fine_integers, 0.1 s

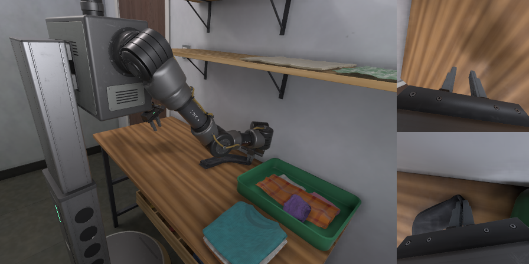R 627 -309 18, 23 20 -95, 27 -95 -14, 4. L 397 183 100, 37 0 -93, -92 -18 -36, 30. Base. Camera -249 -751 585, 66 62 -41, 70 -71 5
62738,-30886,1790,-29178,-3817,-3763,384,39747,18308,10038,-22071,18394,-4182,3030,0,0,0

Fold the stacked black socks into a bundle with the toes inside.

62595,-30272,3258,-29477,-4459,-3573,213,39758,18304,10032,-22072,18394,-4179,3030,0,0,0
